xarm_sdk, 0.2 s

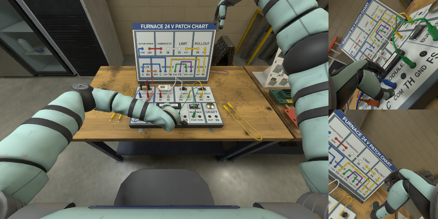R 691 -228 393, 1 0 -100, 100 -8 1, 36, tips 13 6 94, 13 73 95, 6 36 62. L 450 -11 74, 17 9 -98, -98 0 -18, 36, tips 13 -15 104, 20 -64 105, 5 -64 105. Base. Head 0 49. Camera 120 -1 572, 58 0 -81, 0 -100 0
right.set_servo_cartesian([690.6, -228.3, 392.9, 179.6, -0.2, 85.2])
right.set_gripper_position(380)
right.move_thumb(12.9, 5.9, 94.4)
right.move_index(12.7, 72.9, 95.5)
right.move_middle(5.5, 36.2, 61.8)
left.set_servo_cartesian([450.3, -10.7, 74.3, -169.9, 5.4, -89.1])
left.set_gripper_position(384)
left.move_thumb(12.7, -14.8, 104.2)
left.move_index(19.8, -63.9, 105.0)
left.move_middle(5.2, -63.7, 105.0)
base.move(0.0, 0.0, 0.0)
head.move(0.0, 48.8)

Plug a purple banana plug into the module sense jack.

right.set_servo_cartesian([690.5, -228.3, 392.8, 179.6, -0.2, 85.2])
right.set_gripper_position(378)
right.move_index(13.2, 72.6, 95.4)
right.move_middle(5.5, 36.2, 61.9)
left.set_servo_cartesian([448.7, -10.2, 107.5, -169.9, 5.4, -89.1])
left.move_thumb(12.3, -14.1, 104.2)
left.move_index(19.8, -64.0, 105.0)
left.move_middle(5.1, -63.9, 105.0)
head.move(0.1, 48.7)
